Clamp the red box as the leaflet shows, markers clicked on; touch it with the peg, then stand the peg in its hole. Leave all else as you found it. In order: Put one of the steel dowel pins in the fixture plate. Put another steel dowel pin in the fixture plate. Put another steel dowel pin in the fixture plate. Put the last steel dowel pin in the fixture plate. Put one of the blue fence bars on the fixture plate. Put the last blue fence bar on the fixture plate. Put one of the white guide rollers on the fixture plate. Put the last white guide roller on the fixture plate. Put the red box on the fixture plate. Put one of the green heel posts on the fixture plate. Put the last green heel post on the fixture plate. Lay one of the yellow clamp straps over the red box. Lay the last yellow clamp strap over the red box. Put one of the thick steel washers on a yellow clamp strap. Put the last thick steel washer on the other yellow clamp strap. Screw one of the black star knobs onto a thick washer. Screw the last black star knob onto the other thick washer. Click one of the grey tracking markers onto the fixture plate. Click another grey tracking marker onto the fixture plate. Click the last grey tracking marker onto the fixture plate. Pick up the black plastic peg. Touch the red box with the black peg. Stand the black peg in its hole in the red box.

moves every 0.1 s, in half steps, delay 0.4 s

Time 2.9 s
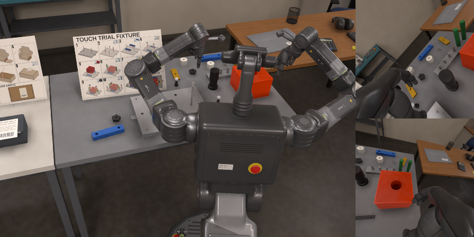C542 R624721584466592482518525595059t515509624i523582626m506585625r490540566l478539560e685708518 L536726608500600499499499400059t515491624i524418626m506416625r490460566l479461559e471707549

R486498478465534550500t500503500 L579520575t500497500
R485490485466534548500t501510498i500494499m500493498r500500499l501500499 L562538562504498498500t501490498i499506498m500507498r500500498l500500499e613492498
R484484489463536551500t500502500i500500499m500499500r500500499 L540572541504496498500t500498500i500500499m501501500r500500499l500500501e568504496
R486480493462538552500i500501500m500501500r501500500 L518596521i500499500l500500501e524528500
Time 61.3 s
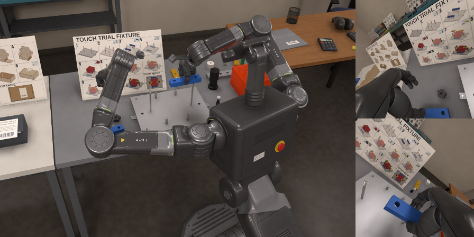C542 R515722556500600500471500596027t515524624i524565626m506566625r490543556l478541551e587668578 L442718534500600500573500432053t514487625i524419626m506420625r490460566l479461560e446706450

R502610495e458592525
R504586500e468582521
R504546498e483552512
R504516498
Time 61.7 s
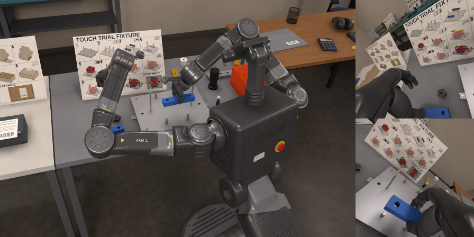C542 R510736542500600500471500596027t515524624i524565626m506566625r490543556l478541551e575669571 L442718534500600500573500432053t514487625i524419626m506420625r490460566l479461560e446706450

hold
hold
hold
hold
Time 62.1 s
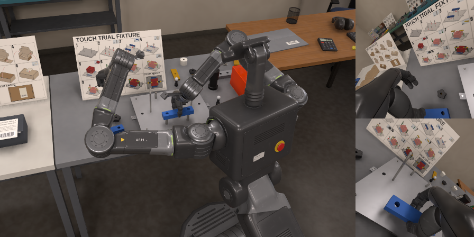C542 R510751542500600499471501596027t515524624i524565626m506566625r490543556l478541551e569685575 L442718535500600500573500432053t514487625i524419626m506420625r490460566l479461560e446707450

hold
R503498501
hold
hold
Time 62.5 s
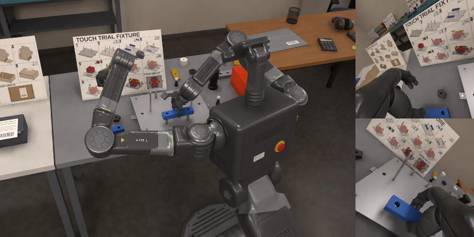C542 R510751542500600499471501596027t515524624i524565626m506566625r490543556l478541551e569685575 L442718534500600500573500432053t514487625i524419626m506420625r490460566l479461560e446707450

R504498500
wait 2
R502498499501502502500
R502500499502504505500
R502500499502504505500
R504500498
